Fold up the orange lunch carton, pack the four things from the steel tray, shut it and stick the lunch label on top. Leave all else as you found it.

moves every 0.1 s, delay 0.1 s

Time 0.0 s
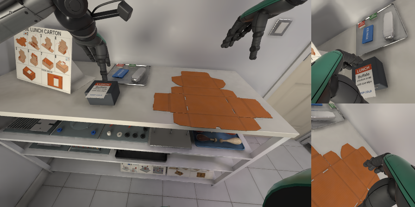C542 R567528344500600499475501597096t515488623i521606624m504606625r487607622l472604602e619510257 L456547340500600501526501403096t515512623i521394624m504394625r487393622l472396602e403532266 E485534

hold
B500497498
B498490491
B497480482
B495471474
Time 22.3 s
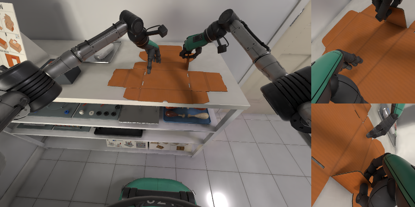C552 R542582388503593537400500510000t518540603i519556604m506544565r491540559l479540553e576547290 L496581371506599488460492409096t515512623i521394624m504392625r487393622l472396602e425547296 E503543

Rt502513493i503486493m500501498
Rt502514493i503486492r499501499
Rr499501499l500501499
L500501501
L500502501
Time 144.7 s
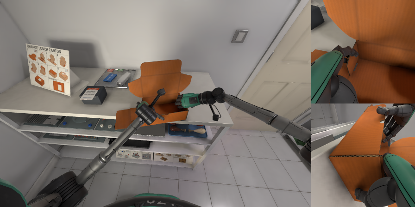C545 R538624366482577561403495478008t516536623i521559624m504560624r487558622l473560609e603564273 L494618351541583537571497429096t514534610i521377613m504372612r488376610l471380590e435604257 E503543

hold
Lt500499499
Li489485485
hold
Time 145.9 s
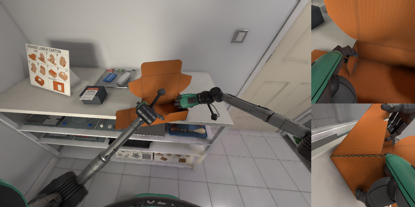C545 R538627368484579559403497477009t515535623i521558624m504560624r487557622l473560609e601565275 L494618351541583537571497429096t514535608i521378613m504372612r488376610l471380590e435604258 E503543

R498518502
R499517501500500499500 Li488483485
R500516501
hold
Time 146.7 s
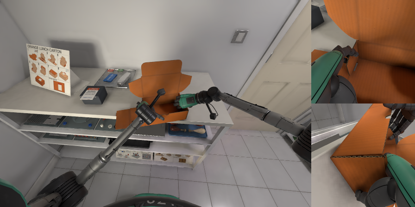C545 R538627368486581558402498478009t514535624i521557624m504560624r487557622l473560609e600564277 L494618352541583537570497429096t514536607i521377613m504372612r488376610l471380590e435604258 E503543

hold
Rt503522492m500497500r501497499
Ri499494498
hold
Rm500499499
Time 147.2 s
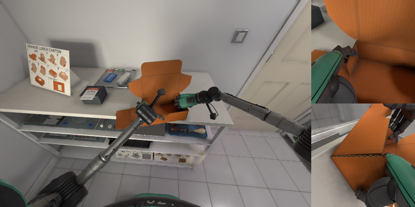C545 R538627368486580558402499479005t515536624i521556624m504557623r488556621l473560609e600564276 L494618351541583537571497429096t514536607i521377613m504372612r488376610l471380590e435604258 E503543

hold
hold
R499509501
R499512501
R499515501t502521491
R499517501t503521492
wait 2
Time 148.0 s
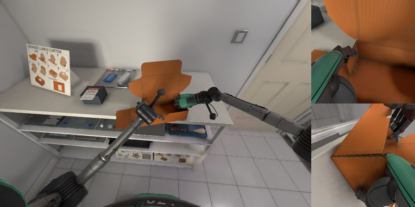C545 R538628369487580558402499479005t514536624i521555623m504556623r488556621l473560609e600564277 L495618352541583537570497429096t514536607i521377613m504372612r488376610l471380590e435604258 E503543

Li487484485
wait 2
R500511501t503518493i500496498r500498499
R499507501t503515494i500497499m500501500
R499506501t503514495i500498499r500499500
R499506501t502512496i500498500m500501501
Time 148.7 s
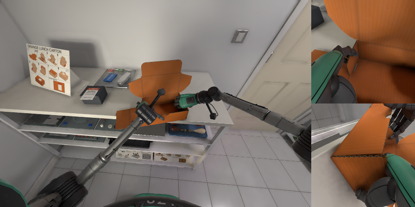C545 R538627368487580558402499479006t514536623i521556623m504557623r488556621l473560609e600564276 L494618351541583537571497429096t514536607i521377613m504372612r488376610l471380590e435604258 E503543

Ri500498500
Rt501511497 Lm507536508
Rt501510497i500499499
Rm500501500
R500505501501499502500t501513496i500498499m500500499
R500499502499497505500t502515495i500497499
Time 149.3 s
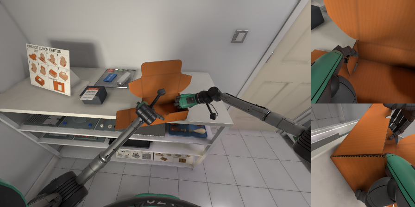C545 R538627368486580558402499478007t515535624i521556624m504558624r488556622l473560609e600565276 L494618351541583537571497429096t514536607i521377613m504372612r488376610l471380590e435604258 E503543

R501493502497494508500m500499500e495502503
R502491502496491512500t501516494i500496499m500498500r500498499
R502492502496490514500r500497499
R502496501495489514500t500518494
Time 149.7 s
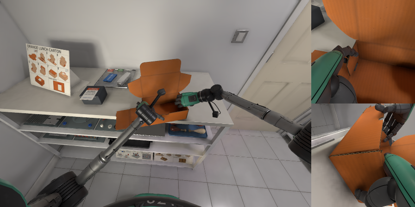C545 R538625368472581552405486471006t516535624i521555624m504557624r487556622l473560609e597566278 L495618351541583537571497429096t514536607i521377613m504372612r488376610l471380590e435604257 E503543

R502497501495489514500t500517494
R502499501496491514500
R502501499496491513500i499497499r501498499
R501503497497493509500i499497499 Li488484485
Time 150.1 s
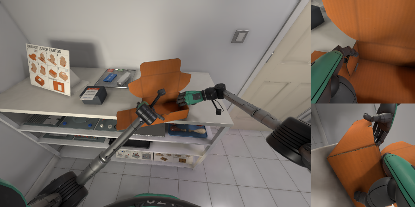C545 R538624369452577542413468462013t515529625i521556624m504557624r487556622l473561609e585568284 L495618351541583537571497429096t514536607i521377613m504372612r488376610l471380590e435604257 E503543

R500504495m500501500r500499500 Lt500497503
R499506493 Lt501495505
R499507493
R499507493m500498500 Lt501496503
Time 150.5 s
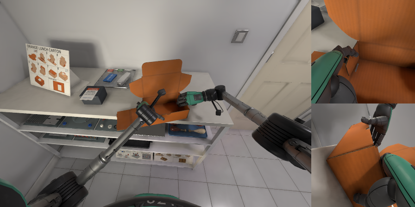C545 R538625369449576540416464461016t513527625i520558624m504558624r487556622l473561609e582568285 L495618351541583538571497429096t515532611i521378613m504372612r488376610l471380590e435604257 E503543

hold
hold
R499505492503499499500t504523494i500497500m500500499r500499499 Li488483485
R499504491505503495500t504521495i500498500m500501500 Lt500498501
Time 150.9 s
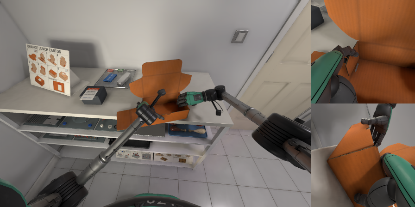C545 R538625368450577540415464461015t512527625i520557624m504557624r487556622l473561609e585569283 L495618351541583537571497429096t515530612i521378613m504372612r488376610l471380590e435604257 E503543

R499503490506504493500t504519495
R498502492506505492500
R498502494505506492500t502515495e524494485
R497500495505506492500t501513496
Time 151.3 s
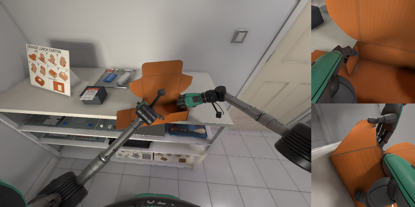C545 R538626366464580549408479467009t514533625i520557624m504558624r487556622l473561609e598568276 L495618351541583537570497429096t514530612i521377613m504372612r488376610l471380590e435604257 E503543

R497500495506507491500 Lt501500500i487483484
R497500495506507491500 Lt502500500
R497500496r501498499 Lt503500500
Rt500508498i500497499 Lt503501500
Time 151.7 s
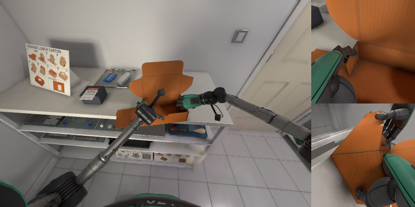C545 R539625364478580556404491475007t515536624i520557625m504558624r487557622l473560609e603565273 L495618351542583537570497429096t513530612i521377613m504372612r488376610l471380590e435604257 E503543

Lt503500500
Ri500498499r500499500 Lt503500500
Rt499509497
hold
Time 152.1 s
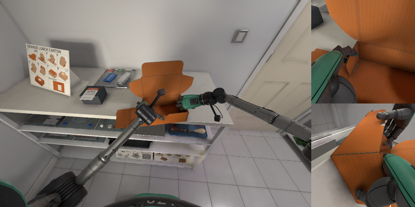C545 R539625364479580557403492475007t515536624i520557624m504558624r488556622l473560609e604564272 L495618351541583537570497429096t514532610i521377613m504372612r488376610l471380590e435604257 E503543

Rt500511496i500497499
Rt501520493i500492497m500497499r500497499
R498502500501501499500t502527488i500488495m500495498r501496498l500499500
R498505500501505496500
R497507500501508494500t502526488i499488495 Lt503500500
R497510500502507495500
R498513501501505496500r500497499l500499500
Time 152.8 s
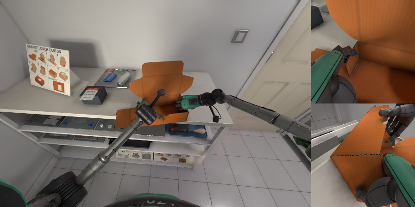C545 R539626364486580559402497481004t514537623i521556624m504556624r488556621l473560609e605563273 L495618351541583537570497429096t514533610i521377613m504372612r488376610l471380590e435604258 E503543

R498516501500503497500
R498518501499502497500t505526489i500489496m500496499
R499518502
Li486484484
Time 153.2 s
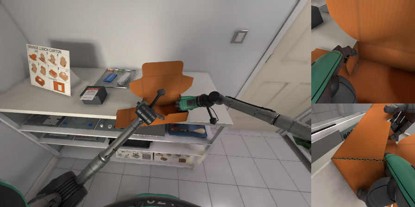C545 R539627365493579561401501487004t512537623i520556624m504556624r488556621l473559609e605562273 L495618352542583537570497428096t516533610i522377613m504372612r488376610l471380590e435604258 E503543

Lt500499500
hold
Lt499500500
hold
Rt505520493i500492497m501497499r500498499
Rt502507498i500497499m500499499r500499500
Rt500499500i500501500m500501500r500501500l500501500 Li485483484
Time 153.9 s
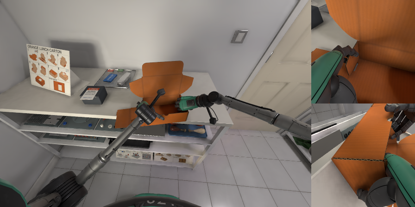C545 R539627365493579561401502487004t512537623i520556624m504557624r487556621l473559609e605562274 L495618352542583537570497428096t515533610i521378613m504372612r488376610l471380590e435604259 E503543

R499515501i500502500r500502500l500502500 Lt499500500
Rt501500499i500503500m500503500r500503500l500503500
Rt501500499i500503500m500503500r500503500l500503500 Li485482484
Rt502496500i500506501m500506501r500507500l500507500
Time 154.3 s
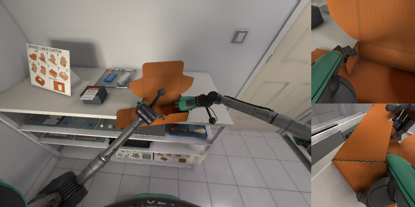C545 R538628364494581559401502487011t511533624i520558624m504558624r487559621l473561609e605562274 L495618352542583537570497429096t515534610i521378613m504372612r488376610l471380590e435604258 E503543

Rt503495500i500506501m500506501r500508500l500507500
Rt504495501i501505501m500505501
Rt503497501i501504501m500503501
Rt501499501i501504501
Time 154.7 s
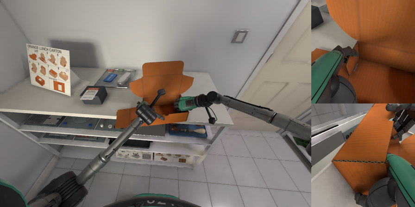C545 R538629364494581558401502487021t514528624i520563625m504564625r487566621l473568609e604562274 L495618352542583537570497429096t514533610i521377614m504372612r488376610l471380590e435604258 E503543

Ri501505501
R502510501t500501500 Li485483483
R502506501i501505501
R502501501i501505501
R502501501i501505501
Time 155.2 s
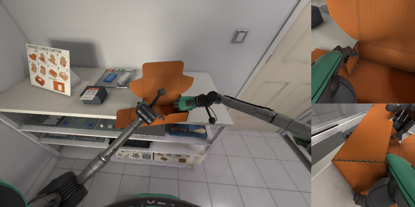C545 R538628364494581559401503487024t515527624i521566625m504566625r487567621l473569609e605561274 L495618351542583537570497429096t514533610i521377614m504372612r488376610l471380590e435604258 E503543

Ri500502501
R501502501i499498500
hold
R501501501501500501500i500497499 Lt501500500
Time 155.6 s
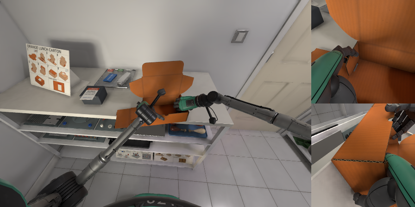C545 R538628364494580559401502487025t515527624i521569626m504567626r487567621l473569609e605561273 L495618351541583537570497429096t514533610i521377614m504372612r488376610l471380590e435604258 E503543

R503496501499497505500
R504491502497494509500i500497499
R507491503496492511500 Li485483482
R508494503495491512500
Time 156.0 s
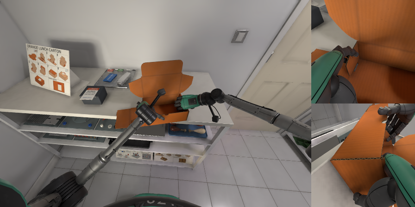C545 R539625364484581556402493481024t515527624i521567625m504566626r487567621l473569609e605563273 L495618351541583537570497429096t515534610i521377613m504372612r488376610l471380590e435604257 E503543

R507500502497494508500
R504504501499498503500 Lt500499500
R502507501i500497500
R502507501
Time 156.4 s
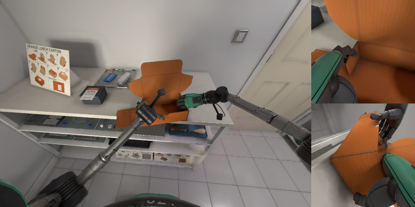C545 R540625364472581552405484475024t515527624i521567625m504567626r487567621l473569609e602566273 L495618351541583537570497429096t515534609i521378613m504372612r488376610l471380590e435604257 E503543

R501505501e499499501
Re500498501 Lt499500500
R501503501 Li485481483
hold
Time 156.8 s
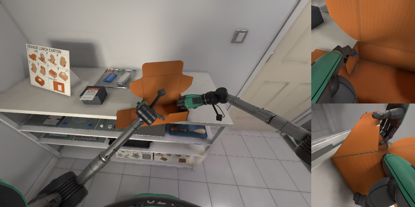C545 R540626364472581551405483475023t515527624i521565626m504566626r487567621l473569609e602566274 L495618351541583537570497429096t514534609i521378613m504372612r488376610l471380590e435604258 E503543

hold
Ri499499499
hold
Lt501498502
R501504501i500499500 Lt501497503
R501506501i501500500 Lt501496503
R501506501501500499500
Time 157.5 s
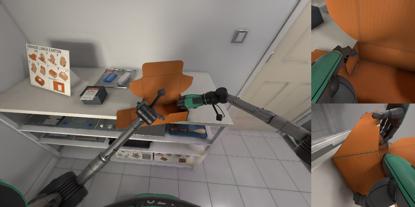C545 R541626364472581551405483475024t515527624i520566625m504566626r487567621l473569609e602566274 L495618351541583537570497429096t514532611i521377613m504372612r488376610l471380590e435604258 E503543

R502505501501500498500
R502505501501500497500 Li485482482
R502505501501500497500i500499500 Lm508536508
Lt501498501
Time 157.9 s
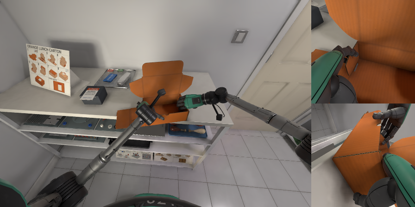C545 R541626364474582551404485475024t515527624i521567625m504566626r487567621l473569609e602566274 L495618351541583537570497429096t515531612i521377613m504372612r488376610l471380590e435604258 E503543

R502504501502499497500
hold
R502505501501500497500
R502505501501500497500m501500499 Lt500499501
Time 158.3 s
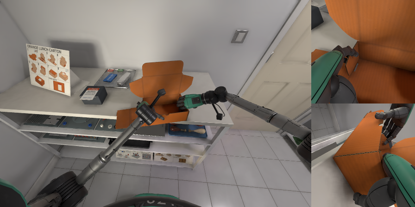C545 R541626364477582552404489474024t515527624i521567625m504566626r487567621l473569609e602565274 L495618351541583537570497429096t515531611i521377613m504372612r488376610l471380590e435604258 E503543

R502504501
Ri500498500
R502504501501500499500 Lt500501500
hold
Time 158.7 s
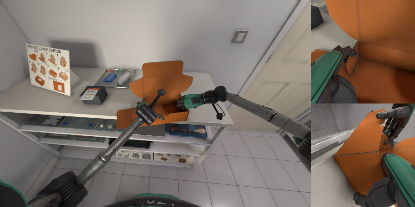C545 R542626364479583552404491475024t515527624i521567625m505567625r487567621l473569609e602564274 L495618351541583537570497429096t515530612i521377613m504372612r488376610l471380590e435604258 E503543

Lt500501499
Rm499500501
Lt500499501
R501505501
R501508501
R501511501 Lt500499501
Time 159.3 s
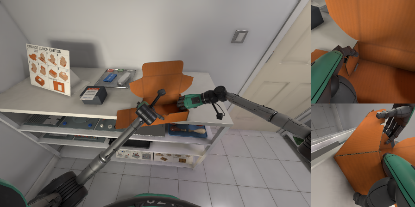C545 R542626364479583552404492475024t515527624i521566626m504567626r487567621l473569609e602564274 L495618351541583537570497429096t515530613i521378613m504372612r488376610l471380590e435604258 E503543

R502514501
R502516501
hold
hold
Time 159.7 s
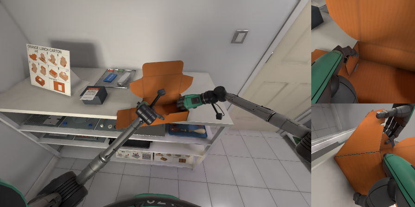C545 R542627365479583551404491475024t515527624i521566626m504567626r487567621l473569609e602565275 L495618352542583537570497429096t515530613i521378613m504372612r488376610l471380590e435604258 E503543

Ri499500500
Ri499500499 Li485481481
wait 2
R502509502
R502504502i501500501
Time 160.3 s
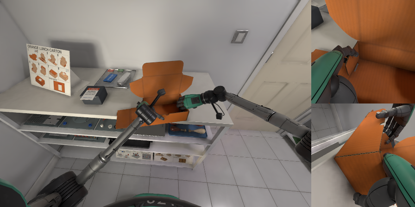C545 R542627365479584550404491475024t515527624i520566625m504567626r487567621l473569609e602564275 L495618352542583537570497429096t515530613i521377613m504372612r488376610l471380590e435604258 E503543

R503503502504500498500
R503504502504500497500
R502504502
Rm500499499
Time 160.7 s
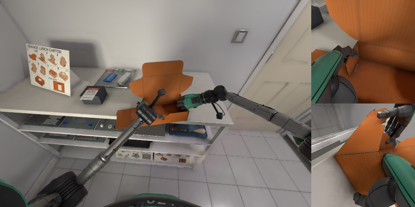C545 R542626364482583552403494475025t515527624i521568626m504567626r487567621l473569609e603564275 L495618351541583537570497429096t515530613i521378613m504372612r488376610l471380590e435604258 E503543

Lt499500499
Ri500498499
Rm501499499 Lt500499499
Lt501499500
R502505501i499497500m501498500
R502508501i499497499m500498500 Lt501499501
R502511501
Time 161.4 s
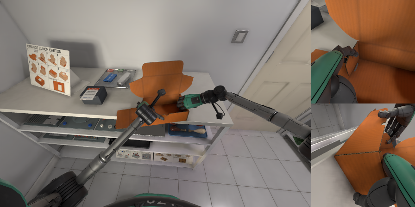C545 R542626365481583553403494475025t515527624i521567626m505567625r487567621l473569609e603564274 L495618351541583537570497429096t514531611i521377613m504372612r488376610l471380590e435604258 E503543

R503513501i500497499
R503515501
R504516502 Lt501500500
R504515502
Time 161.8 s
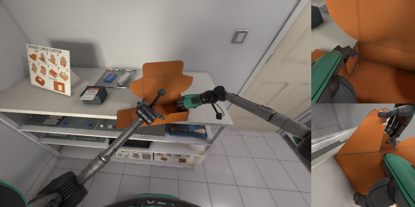C545 R542627365481583552403494475023t515527624i521566625m504566625r487567621l473569609e602564275 L495618352542583537570497428096t515530612i521377613m504372612r488376610l471380590e435604258 E503543

Rm499500500
Ri500499500 Li484481481
Lt500501499
hold
R503514501
R500507500e503499498 L501505501
R496500499502499499500m501500500 L501504501t500501500
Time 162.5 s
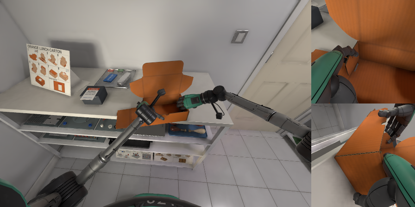C545 R542627365481584551403494475024t515527624i521566625m503566625r487567621l473569609e602564275 L495618352542583537570497428096t515532610i521377613m504372612r488376610l471380590e435604258 E503543

R494497496499501496500 L501503501t499501499
R494495493495502493500
R497495490493503494500 Lt500501499
R500497489493503496500i501499500
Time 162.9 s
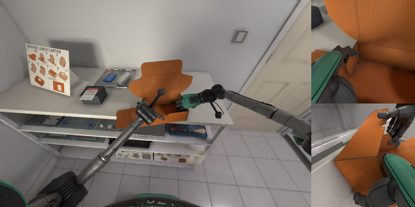C545 R540625361488588547403499477024t515527624i521566625m504566625r487567621l473569609e603559276 L495618351541583537570496429096t514534609i521377613m504372612r488376610l471380590e435604257 E503543

R503499488493503497500
R503500489493503498500 Li485481481
R501500494495502499500i500499500
hold
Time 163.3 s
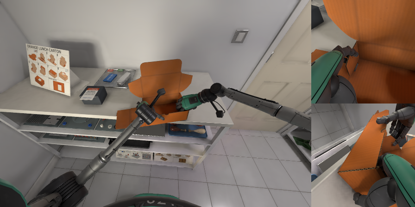C545 R541625356493592538402501482024t515527624i522566625m504566625r487567621l473569609e605557275 L495618351542583537570496429096t514534609i521377613m504372612r488376610l471380590e435604257 E503543

hold
Rt500503500m500497500r500498500l499498500
Rt500505500m500495500r500495500l499495500
Rt500505500
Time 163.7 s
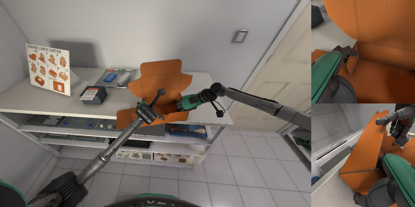C545 R541625356494593537402501482023t515528624i522566626m504566625r487567621l473568609e605557275 L495618351542583537570496429096t514534609i521377613m504372612r488376610l471380590e435604257 E503543

Rt500505500m500501500r500495500l500495500 Lm509536508
Rt500504500r500495500l500495500 Lt501500500
Rt500504500r501500500l500495500
Rt500504500r500501500l500495500
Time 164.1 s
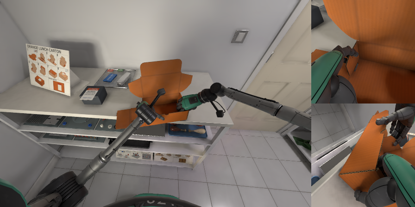C545 R541625356494593537402501482016t515535624i522566625m504565626r487561622l472561609e605557275 L495618351542583537570496429096t514534609i521377613m504372612r488376610l471380590e435604257 E503543

Rt500505500
Rt500502499i499498499m500499499r500499500l501502500
Rt501508497i499495499m500497499r500498499
Rt502514494i499492498m500495498r500497499
Rt502516494i500492498
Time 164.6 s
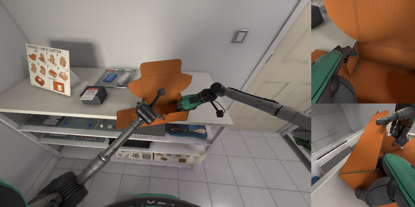C545 R541625356494592538402501482012t515537624i521564625m504564625r488562622l472561609e605557275 L495618351542583537570496429096t515534609i521377613m504372612r488376610l471380590e435604257 E503543

R499500500m500497499l500499500
Rr500498499
Li485482482
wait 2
L498502499495505502500
